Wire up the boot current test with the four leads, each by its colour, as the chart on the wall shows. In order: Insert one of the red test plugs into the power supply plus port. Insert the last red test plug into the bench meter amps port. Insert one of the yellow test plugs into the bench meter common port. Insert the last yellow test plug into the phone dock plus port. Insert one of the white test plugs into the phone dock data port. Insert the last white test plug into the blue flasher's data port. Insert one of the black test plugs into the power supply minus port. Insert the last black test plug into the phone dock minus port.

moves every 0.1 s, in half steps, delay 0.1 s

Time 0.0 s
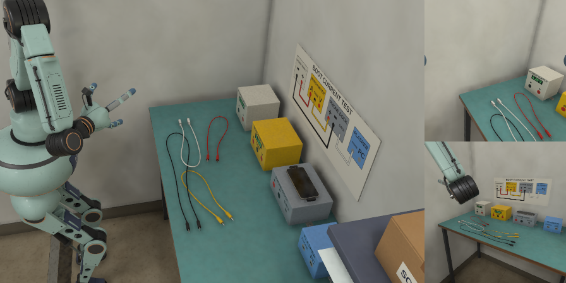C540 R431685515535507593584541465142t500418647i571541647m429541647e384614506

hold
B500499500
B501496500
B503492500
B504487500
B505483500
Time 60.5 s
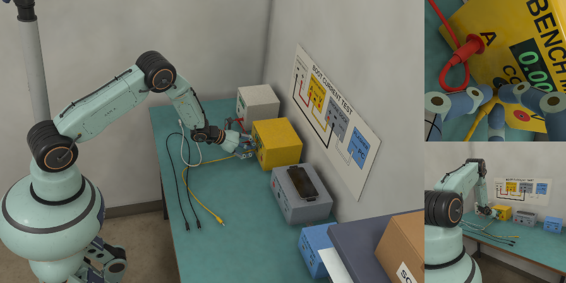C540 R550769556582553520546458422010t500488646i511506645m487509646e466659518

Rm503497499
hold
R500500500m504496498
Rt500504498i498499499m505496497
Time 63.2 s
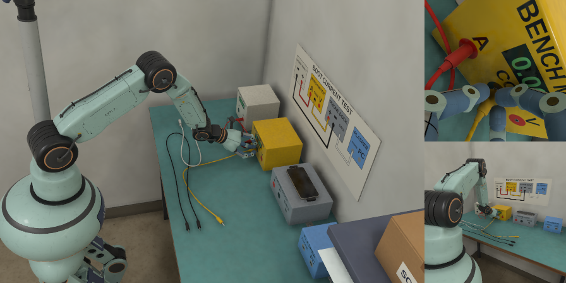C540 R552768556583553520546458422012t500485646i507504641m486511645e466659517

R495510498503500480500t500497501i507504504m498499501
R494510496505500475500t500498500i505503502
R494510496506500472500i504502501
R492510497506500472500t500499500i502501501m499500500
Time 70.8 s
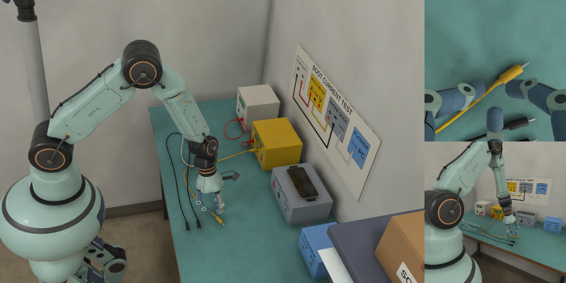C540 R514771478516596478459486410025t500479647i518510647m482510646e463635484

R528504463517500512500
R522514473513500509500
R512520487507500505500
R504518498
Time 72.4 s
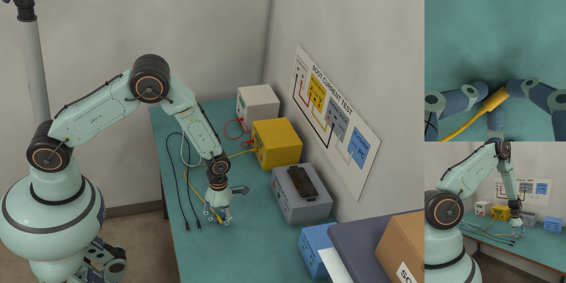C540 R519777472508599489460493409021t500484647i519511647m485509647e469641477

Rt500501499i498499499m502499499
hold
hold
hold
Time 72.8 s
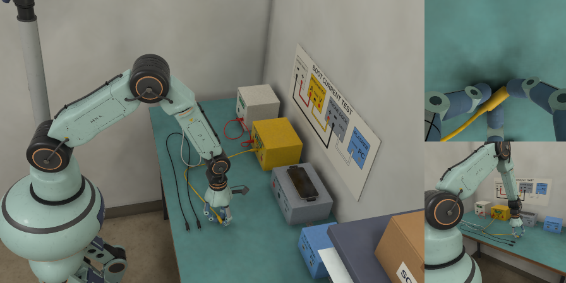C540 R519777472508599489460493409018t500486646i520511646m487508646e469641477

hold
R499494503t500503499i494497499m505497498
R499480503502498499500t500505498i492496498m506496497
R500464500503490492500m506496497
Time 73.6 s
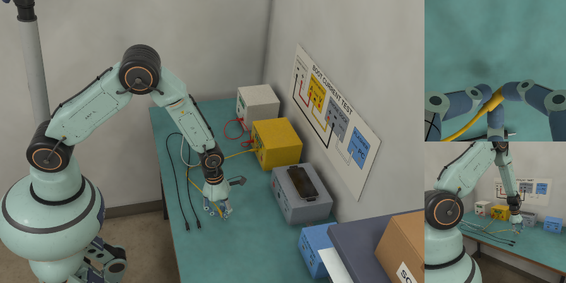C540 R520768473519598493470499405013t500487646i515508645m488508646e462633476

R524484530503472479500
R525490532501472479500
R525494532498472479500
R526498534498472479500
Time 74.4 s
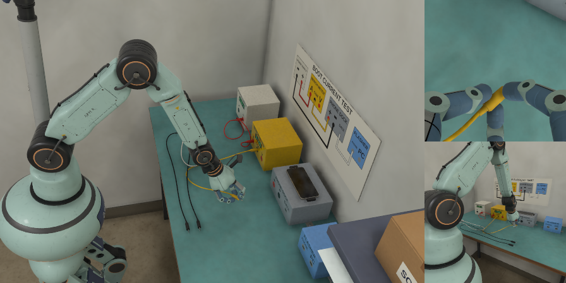C540 R532763487549587507513501401013t500487646i515508645m488507646e461632479

R531504534494474476500
R530504532492476475500i501500500m504495497
R530504532490478476500
R530508532490478476500
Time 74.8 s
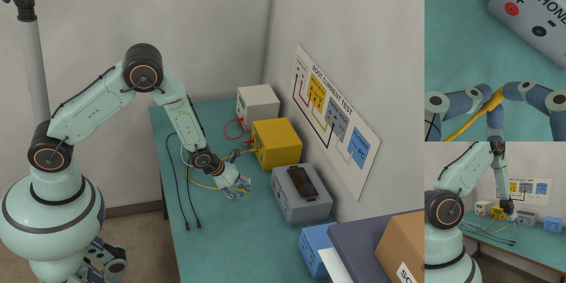C540 R539763495562578514532492406013t500487646i515508645m488507646e464636482

R533510530489478474500
R534512527488480472500i501500501m503496498
R535516525486482473500
R534522519485484474500
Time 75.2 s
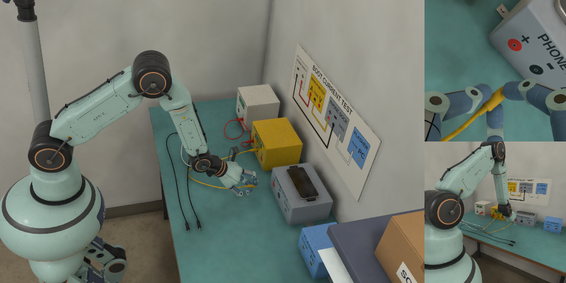C540 R547765502573566519543476413014t500487646i516508645m488507645e469643485

R533528512485486474500t500502499i498500500m502498499
R528524506488490481500i498500499
R518516504493496490500
R508508503497498495500
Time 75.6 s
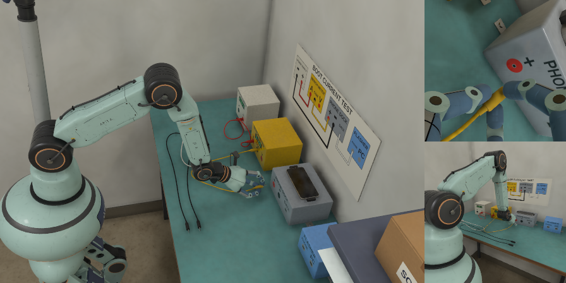C540 R554770505581555520547459421014t500487646i516509646m487507646e475654487

R503502501
hold
hold
R509504504
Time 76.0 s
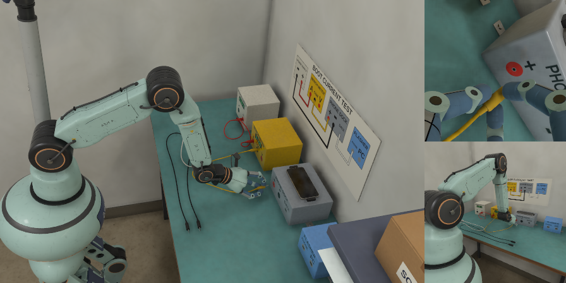C540 R555771505582553520546457422014t500487646i515508645m487507646e476655488

R519508511i499500500
R522508511t500503498m503497498
R521504510
R516502505
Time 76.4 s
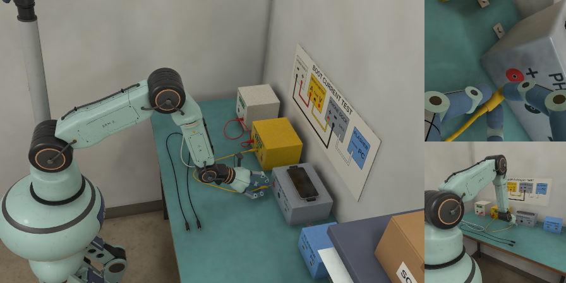C540 R559772507582553520546457422013t500487646i515508645m487507646e477658489

R512500501i498499499m504496498
R508494498t500504499i497498499m505496498
R505490497t500504498i496498498m506495497
R504490498t500505498
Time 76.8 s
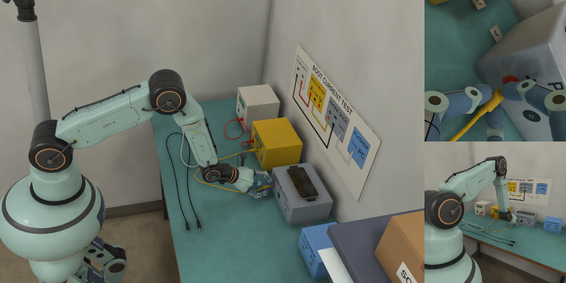C540 R561772508582553520546457422013t500487645i514508645m487507646e477658489

R503490496m506495497
Rt500506497i497498498m507495496
Rt499507497i496498499m508494496
R503498501i496498499
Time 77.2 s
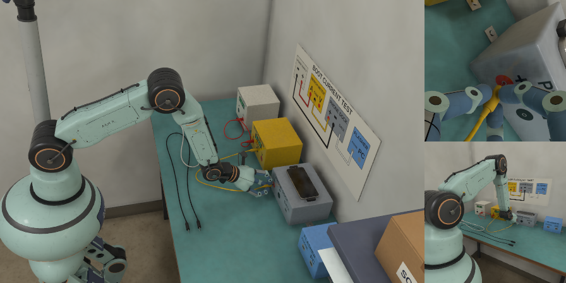C540 R562770507582553520546458422009t500487645i511506643m488506646e477657488

Rm508494495
hold
hold
Rt499511494i493496495m513491492
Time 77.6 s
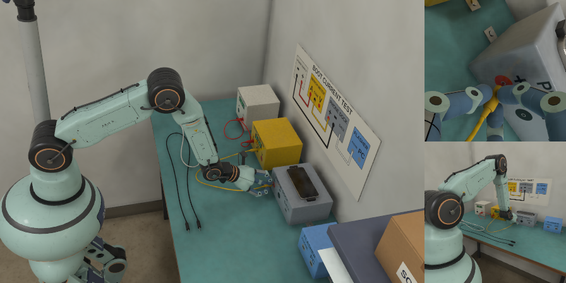C540 R562770507582553520546458422008t500488645i510506643m488506645e477657488

R501498502t499512494i491495495
Ri491495494m514490491
R503500501t499510495i493496496m512491492
R504500503t499507497i497498499m509493495
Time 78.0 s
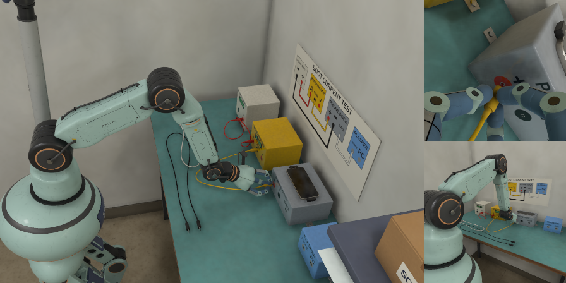C540 R562769507582553520546457422007t500489645i509505642m489507645e477656488

R505500502t499508496i496497498m510492494
R507500501t499510495i495496497m511491493
R510502502t499511494i493495495m513490491
R511502504t499512494i492495495m514490491
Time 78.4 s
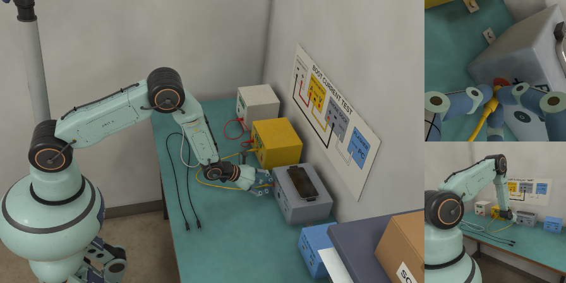C540 R563769507582553520546457422007t500488645i509505642m489506645e477657488

R511500504t499512494
Rt499512494i493495496
hold
hold
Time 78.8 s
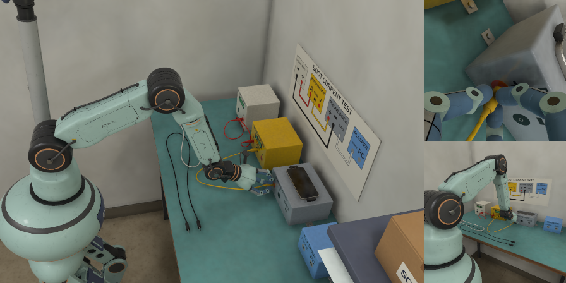C540 R563769508582553520546457422007t500488645i508505642m488506645e477657488

R504502500t499508496i495497497m510493494
R502502499t500502499i499499499m503498499
Rt500499500i501501500m499501500
R501500502t500497500i503502500m497502500
R500498500t500496500i504502501m497502500
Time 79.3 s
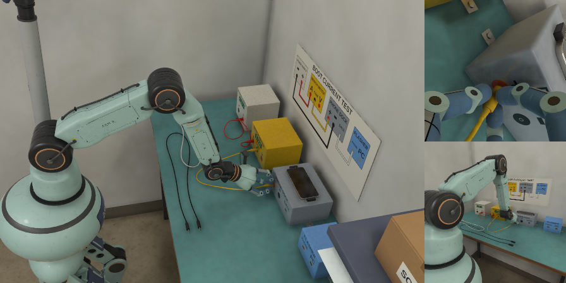C540 R563770508582553520546457422009t500487646i509505642m487506646e477657488

Ri502501501
R497502499502500495500t500497500m498501500
R497504499504500489500t500497500i503502502m498501500
R497504499504500482500t500497501i505503503m498502501
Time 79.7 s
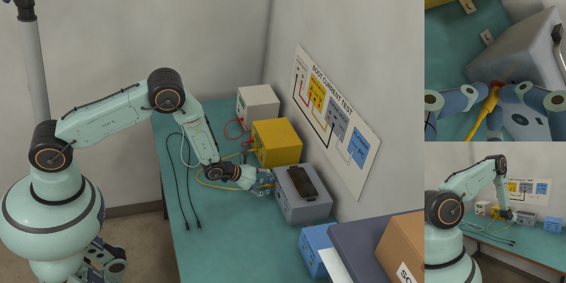C540 R563769508583551520546457422016t500483646i512507643m484508646e477657488

R496506497505500475500i505503503
R496506497506500472500i504502502
R496506497506500472500t500499500
R497504499504500478500
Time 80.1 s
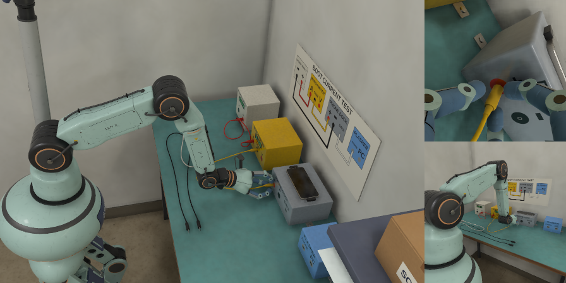C540 R563770507591536522538453420023t500480647i516509646m483510647e480665489

R497504499503500485500
R497502499503500492500
hold
hold
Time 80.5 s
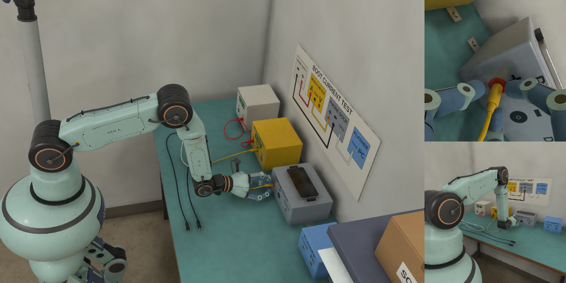C540 R562770507594525523533451419024t500479646i517510646m483510647e482671489

hold
R501502502t500505500i496498500m504497500
hold
R499502503t500505500m505497500
Rt500505500i496498500m505498500
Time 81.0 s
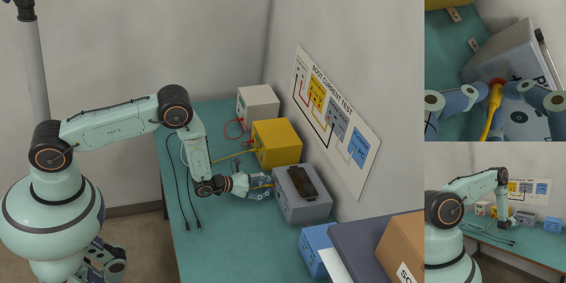C540 R562771507594524523533451419017t500483646i515508646m486508647e482671489

Rt500505500m505498500
Rt500505500i496498500m505497500
Rt500505500i498499500m501499499
R502500499t500505497i494496496m508496495
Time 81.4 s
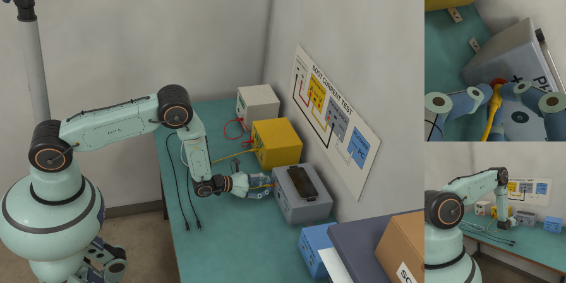C540 R562771508594524523533451419009t500488647i512507647m489506648e482671489

R504500500t500513492i482490488m519489487
R507500501t500521486i473485479m528484478
R511500504t500522486i472485479m529484477
R515500503
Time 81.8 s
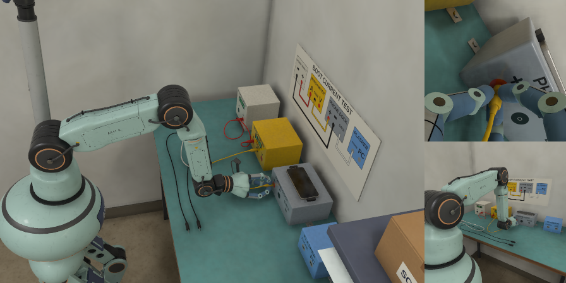C540 R563771508594524523533451419005t500490645i511506645m491505646e482671489

R519500506
R521500505i473485480
R520500503i474485480m529486478
R521500505
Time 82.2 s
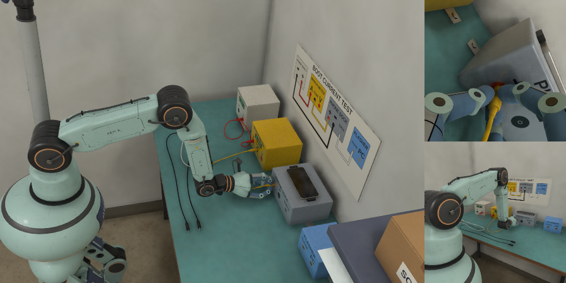C540 R564771508594525523533451419005t500490645i510506645m490504646e482672489

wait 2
R515500503
R508500503
R503500501
R497500499
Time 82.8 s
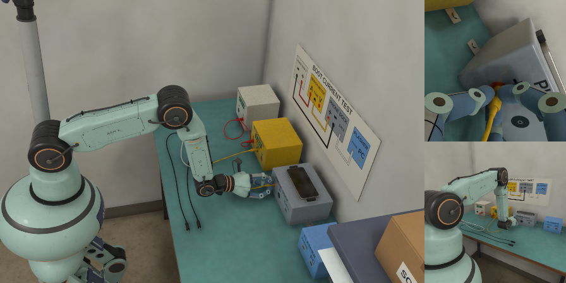C540 R564771508594524523533451419005t500490645i510506644m490504646e482672489

hold
Rt500519488i476486482m526486480
Rt500514492i481489488m521489486
hold
Rt500511494i485491491m516492490
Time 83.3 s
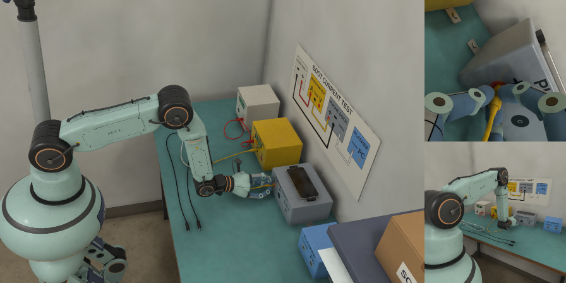C540 R564771508594524523532451419006t500490645i510506645m490504646e482672489

Rt500504498i494497497m506497497
R503500501t500499500i501500500m499500500
Rt500497500i502501500m498501500
Rt500496500i504502500m496502500
Rt500493500i506504501m495504500
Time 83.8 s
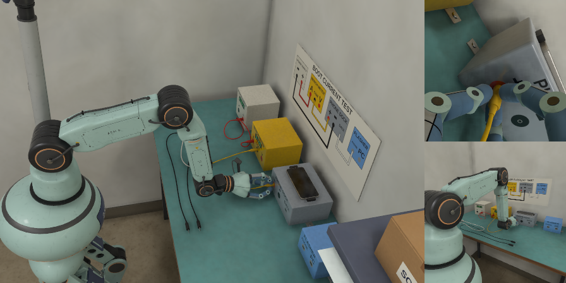C540 R564771508594524523533451419010t500488646i512507645m488505647e482672489

Rm495504500
Ri502501501m497503500
hold
R497500499m500501500
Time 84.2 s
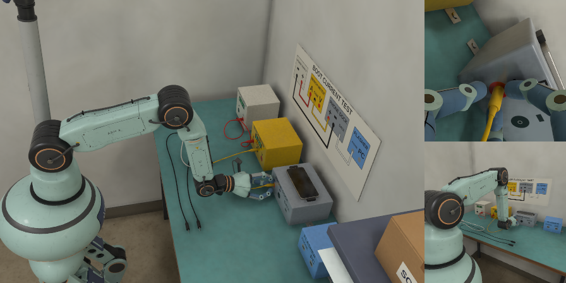C540 R564771508594524523533451419022t500481646i517510646m483509646e482672489

R487498497
R474492493500502500500
R458472492496504506500
R446454500491508513500
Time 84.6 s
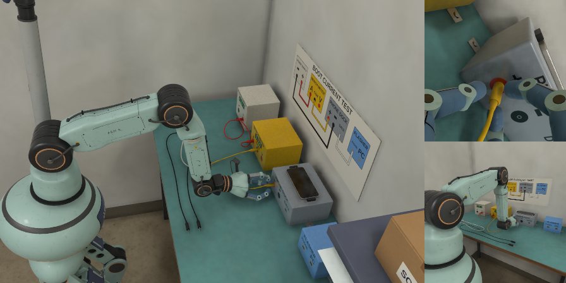C540 R561770507594524523532452419022t500481646i517509647m483510646e482670489

R437456530485512523500
R432466561482512536500
R432478582487510540500
R434486590492510542500
